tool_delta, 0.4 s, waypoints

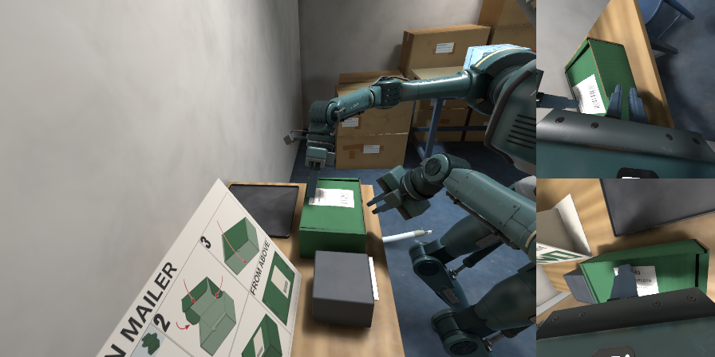R 70 425 610, -23 89 -39, 19 44 88, 0. L 226 455 569, -41 75 51, 47 66 -59, 12. Base. Camera 1334, -6 52 85, 99 11 0

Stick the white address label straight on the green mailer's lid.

R482502502500499500500 L492501512499503504500 B500500500
